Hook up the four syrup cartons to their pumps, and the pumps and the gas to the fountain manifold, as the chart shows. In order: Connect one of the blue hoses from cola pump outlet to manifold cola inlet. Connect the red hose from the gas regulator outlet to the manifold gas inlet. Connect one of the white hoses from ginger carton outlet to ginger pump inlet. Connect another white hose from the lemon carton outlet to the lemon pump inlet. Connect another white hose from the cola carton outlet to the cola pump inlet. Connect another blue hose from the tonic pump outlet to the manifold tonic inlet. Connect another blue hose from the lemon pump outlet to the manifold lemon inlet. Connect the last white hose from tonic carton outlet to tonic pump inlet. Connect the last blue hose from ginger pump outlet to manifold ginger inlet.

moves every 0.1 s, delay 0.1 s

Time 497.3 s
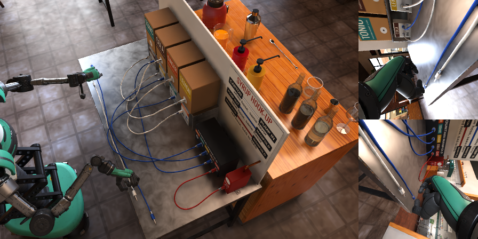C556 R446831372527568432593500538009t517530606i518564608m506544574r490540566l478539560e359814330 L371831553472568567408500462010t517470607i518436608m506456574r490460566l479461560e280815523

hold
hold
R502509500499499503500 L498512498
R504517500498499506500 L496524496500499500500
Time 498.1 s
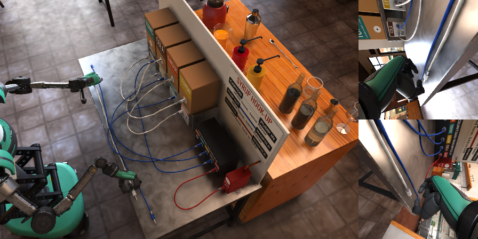C556 R448839372522568430592510539009t517530606i518564608m506544574r490540566l478539560e360815333 L370841551471568567408500461010t517470607i518436608m506456574r490460566l479461560e278818521

R502513500500499502500 L495508497
R501510500 L493503497500500502500
R500508500 L495503498498500505500
R499508500 L498505499496500508500
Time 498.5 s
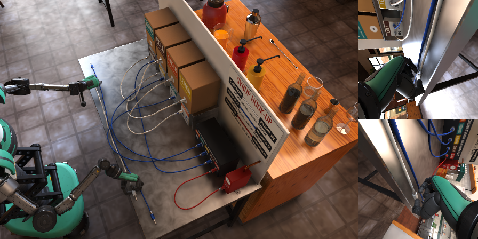C556 R449845372521568430591514540009t517530606i518564608m506544574r490540566l478539560e360816334 L368846550471568567408500461010t517470607i518436608m506456574r490460566l479461560e276819521

R500508500 L500506500496500508500
R500509500 L500508500497500507500
R499509500499500501500 L500509500
hold
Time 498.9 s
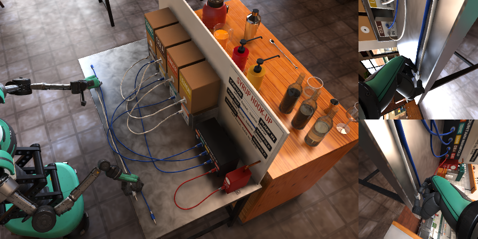C556 R449847372522568430591512540009t517530606i518564607m506544574r490540566l478539560e359817335 L367846550464568564409489461010t517470607i517435608m506456574r490460566l479461560e279818520

Ri500500501 L499509500
hold
Li500501501
R500507501 L499507500i500502501
R500506500t500497500i500503501 L499506500t500503500i500498501
Rt500491501i499510500 Lt499509500i499492500
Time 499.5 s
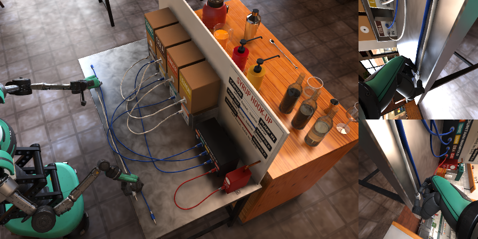C556 R449847372522568430591511540009t517530606i518564608m506544574r490540566l478539560e359817335 L367846550465568564409489461010t517471607i517435608m506456574r490460566l479461560e279819520

Rt498488501i498518500 L500506500t498513501i498484500
Rt498489502i498520501 Lt498511501i498482500
Rt499493501i498518501 Li498484500
Ri499512501 Li499489500
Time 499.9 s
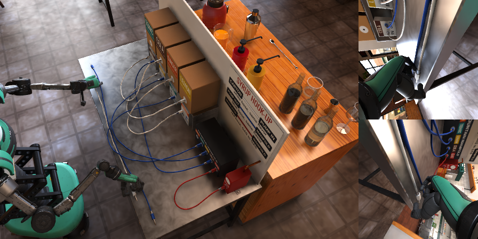C556 R448847372522568430591511540027t516518608i516577607m506544574r490540566l478539560e359817334 L367847550464568564409489461027t516482607i516424608m506456574r490460566l479461560e279819520

R501505501 Lt500501500
Rt500499499i500505501
R501504501i500503501 L501504501i499497502
R501499500i500501502 L501498501
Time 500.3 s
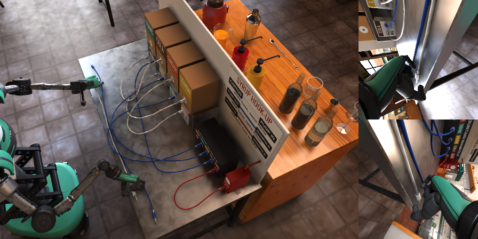C556 R448847372522568430591512540034t516515608i515584607m506544574r490540566l478539560e359817334 L367847550464568564409488461033t515485607i515417607m506456574r490460566l479461560e279819520

R501492500t500503499i501494501 L501492501t501498499i501504502
R501490500t501508499i502486500 L501490501t501492499i502514500
R500490500t501512499i502483499 L500491500t501489499i502517499
R500492500t501511499 L499493500t501489499
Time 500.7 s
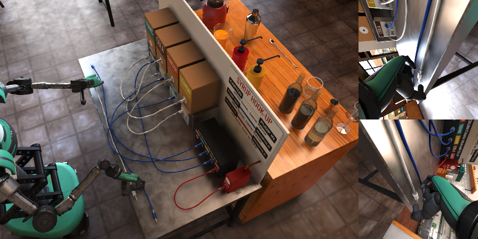C556 R449845372521568430591513540029t516518607i516579608m506544574r490540566l478539560e360816334 L367844550463568564409487461029t516482607i516421609m506456574r490460566l479461560e279818521

R500494500t501508500 L499494500t501492500
R500496500t500502501i500499500 L500495500t500498500i500501500
R500496500t500497500i501494498m500500499r500500499l500500499 L500496500t500503499i501505498m500500499r500500499l500500499
Rt499495500i500498500m500500501r500499500l501500500 Lt499505500i500502500m500500501r500499500l501500500
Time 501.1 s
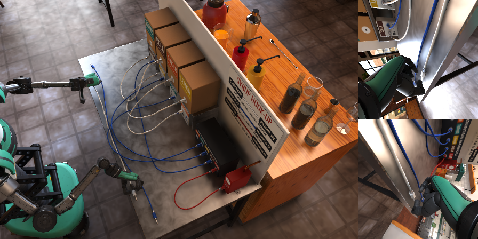C556 R449842372521568430591513540012t517528606i517568608m506544574r490540566l478539560e360815335 L367842550463568564409487461012t517472606i517432608m506456574r490460566l479461560e280817521

Rt500501499i500497500m500500501 L500499500t500499500i500503500
Rt501505498i501496499m500500499r500500499l501500500 Lm500500501
Rt501514495i502488494m500500497r500500497l500500498 Lt501496500
Rt501502500i500500501m499500500r500501500l500499500 Lt501493497i501508497m500500498r500500498l500500499
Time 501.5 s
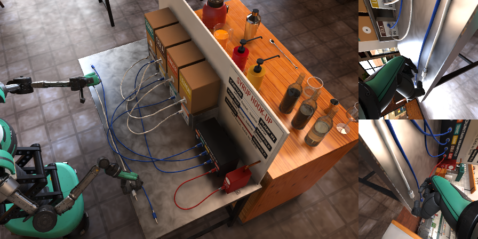C556 R449841372521568430591514540013t517526606i517565608m506543575r490540566l479539560e360815334 L367841550463568564409486461013t517474606i518435607m507457574r490459566l479461560e280817521

Rt500498502i499504502m500500501r500500501l500500501 Lt501499500i500500501m499500500r500501500l499500500
R500501500m500500502 L500502500500498500500t500497499i500503499m500500499r500500499l500500499
R500503499 L502505502500495500500t500502502i499496502m500500501r500500501l500500501
R499506499 L504507502500494500500e510500498
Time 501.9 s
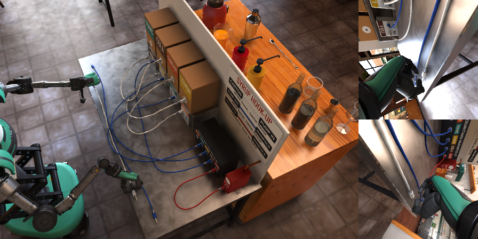C556 R449841372521568430591513540008t518530606i518564608m506543574r490540566l479539560e360815335 L367841550462568563409486460007t518469606i518438607m506457574r490460566l478461559e280817521

R499508499499501500500 L503508501500496500500t500502501
R500509500 L501509501i500499500
R500509500500500500500 L500510500
R499510500 L500510500500500500500
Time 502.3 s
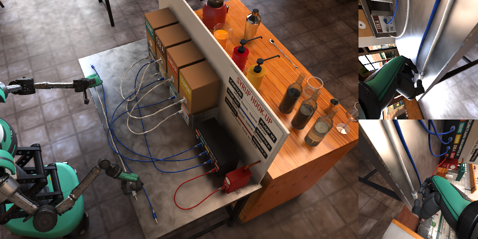C556 R449845372520567429591514539010t517529607i518564608m506543574r490540566l479539560e360816335 L368845551458567561412486455009t518470607i518436608m506457574r490460566l479461560e283818520

R499510500 L500510500
R500507500 L499509499
R500506500
Li500499501
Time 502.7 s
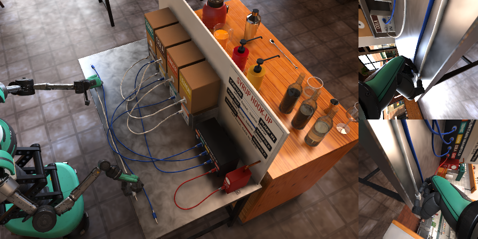C556 R449847372521567429591513539009t517529607i518564607m506543574r490540566l479539560e359817335 L368847551459568561412488454009t518470607i518436607m506457574r490460566l479461560e283818519

hold
Li500499502
Rt500505500i500496501 Lt500495500i500503502
Li500503501
Li500504501
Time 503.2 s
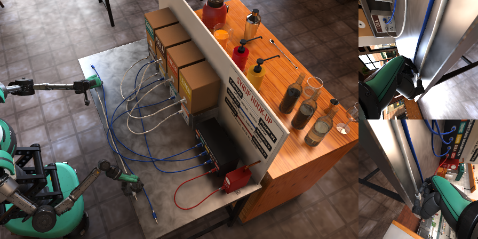C556 R449847372521568430591512539007t517531607i518563607m506543574r490540566l479539560e359817335 L368847551459568561412488454007t518468607i518436607m506457574r490460566l479461560e283819519

R499506500t500503500i501496501 Li501504501
Ri501495501 Lt500503500i500504501
Rt500497499 Li500500501
Rt501505496i502493496m500500499r500500499l500500499 Lt501494496i502508496m500500498r500500498l500500498
Rt502514491i503486491m500500497r500500497l500500497 Lt502483491i503516491m500500497r500500497l500500497
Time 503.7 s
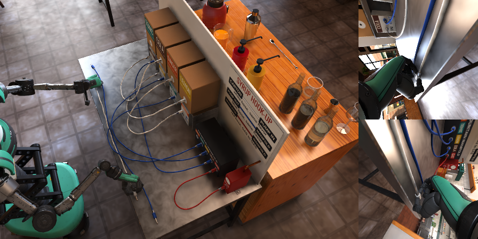C556 R449847372521568430591512539003t517534607i518561608m506543574r490540566l479539560e359817335 L369847551459568561412489454005t517467607i518438608m506457574r490460566l479461560e283818519

Rt503522487i504481487 Lt503478487i505521487m500500497l501500497
Rt503521488m500500497r500500497 Lm500500497r500500497l501499497
Rt503522487i505480487m500500497r500500497l501501497 Li503520488m500500497r500500497
Ri504481488m500500497r500500497 Li504519490m500500497l500500498
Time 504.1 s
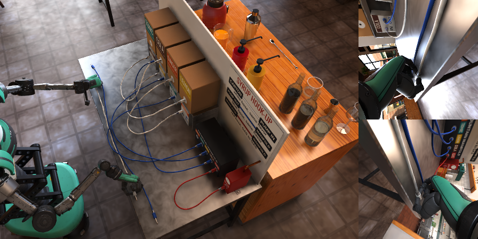C556 R449847372521568429591512539001t518535606i518559607m506543571r490540563l479539557e359817335 L368847551459568561412488454002t518465605i518440606m506457571r490460563l479460557e283819519

Rm500500497r500500497 Li504519489m500500497r500500497l500500498
Rm500500497r500500497l500500498 Lm500500497l500500498
hold
R500500501m500500497r500501497l500500498 L499502499m500500497r500499497l500499498
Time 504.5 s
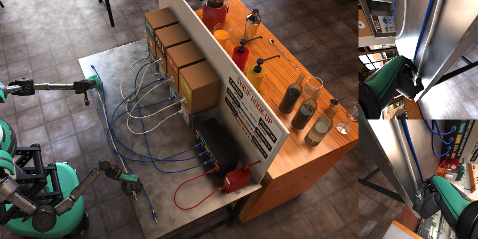C556 R449847372521568430591512539001t518535606i518559607m506543567r491540559l479540554e359817335 L368847551459568561412488454001t519464606i518440606m507456567r491460559l479460554e283819519

R499490502 L500492498
R497477503499499500500 L499480496500501501500
R492467502499497499500t501517489i503483489m500501498r499501499l500501498e503489492 L497467494502503500500t501482488i504518489m500499498r499499499l500499498
R486462501499495497500t501513492i503487492m500501498r499501498e501487486 L493461489504506500500t500486491i503514492r499499498
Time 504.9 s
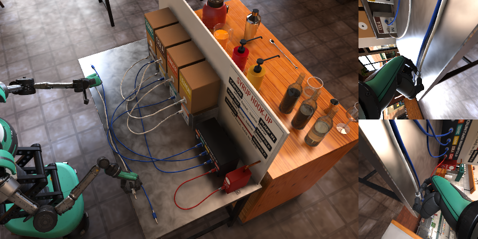C556 R448841373522567429591513540001t518535606i518559608m506543564r491541557l479540552e360816335 L368841549459567561411487455001t519465606i518440607m507456564r491459557l479459552e283818520

R481457501498493496500t500509495i501491495m500501498 L490455485505509499500t499491494i502510495m500499498
R478454501497492495500t500510494i499490494m500501499r500501499l500501499 L488453484505510498500m500499499r500499499
R479451500497491495500t501512493i497488492r500502500l500501500 L487450486506510498500t499488492i502512493r500498500
R481450499497491495500t502514491i502485491 L487449487506511499500t500486491i503514492r500499500
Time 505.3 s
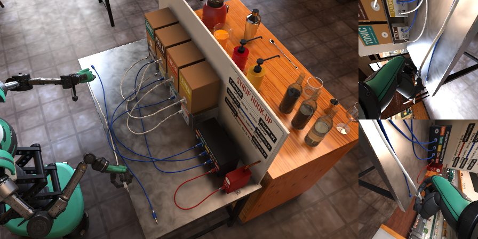C556 R440822373535563430586508550002t517535606i518559608m506545562r490542555l478542550e359810327 L364821543470563571406492467003t518465606i518440607m507455562r490458555l478458550e279814524

R482449498497491495500t503517490i504484490 L488448489506511499500t501484490i504515491
R484448497498491494500t503519488i504482488 L489448490506511499500t502482488i504517489
R485448497498491494500t503521487i505480487 L489448491506511498500t502480487i504519487e495480512
R485448497497490495500 L489449492506511498500m500500501
